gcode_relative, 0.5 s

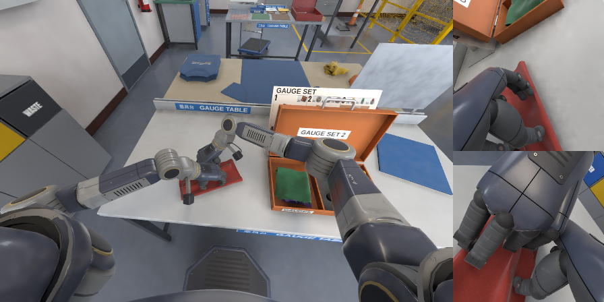R 453 113 16, -1 0 -100, -46 89 1, 52, tips 15 13 124, 24 80 125, 7 80 125, -10 40 66, -21 40 59. L 382 87 28, 7 3 -100, -42 91 0, 52, tips 15 -13 124, 23 -80 125, 6 -80 125, -10 -40 66, -22 -39 60. Base. Head 5 52. Camera 108 7 606, 61 5 -79, 9 -100 0

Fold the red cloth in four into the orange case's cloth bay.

T1 G91 G1 X0.3 Y0.4 Z-1.1 A0.0 B0.0 C0.0 S52.2
T1 M100 (thumb) -0.9 0.4 1.0
T2 G91 G1 X0.8 Y-0.1 Z-5.8 A0.0 B0.1 C0.0 S52.2
T2 M100 (index) 0.9 -0.8 1.0
